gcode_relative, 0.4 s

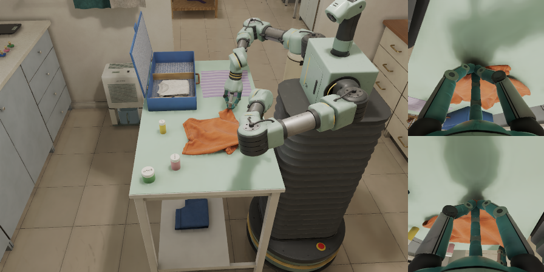R 392 -222 890, 11 14 -98, -72 70 2, 0, tips 0 -8 148, 7 6 149, -5 1 147. L 342 33 895, 11 -14 -98, 27 96 -10, 0, tips 0 3 147, 7 -5 149, -7 -5 148. Base. Camera 573 1094 1855, -3 -75 -66, -100 4 -1

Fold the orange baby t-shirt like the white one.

T1 G91 G1 X-10.8 Y-0.2 Z-15.8 A-1.8 B2.0 C0.0 S0.0
T2 G91 G1 X-13.3 Y0.4 Z-19.9 A2.0 B1.6 C0.4 S0.0
